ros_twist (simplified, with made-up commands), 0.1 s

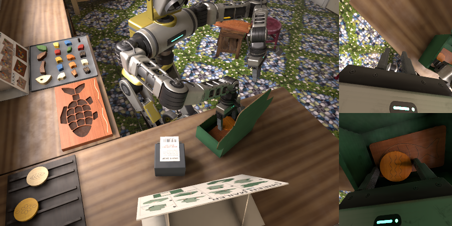R 448 -6 29, 20 -2 -98, -9 -100 0, 89. L 429 220 152, 25 4 -97, 17 -99 0, 30. Base. Camera 703 -662 867, -44 46 -77, 72 70 0

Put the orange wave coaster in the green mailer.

right_twist: {linear: {x: -0.001, y: 0.000, z: 0.190}, angular: {x: 0.00, y: 0.00, z: 0.00}}
right_gripper: {position: 0.089}
left_twist: {linear: {x: 0.000, y: 0.000, z: 0.000}, angular: {x: 0.00, y: 0.00, z: 0.00}}
left_gripper: {position: 0.030}
cmd_vel: {linear: {x: 0.000, y: 0.000}, angular: {z: 0.00}}
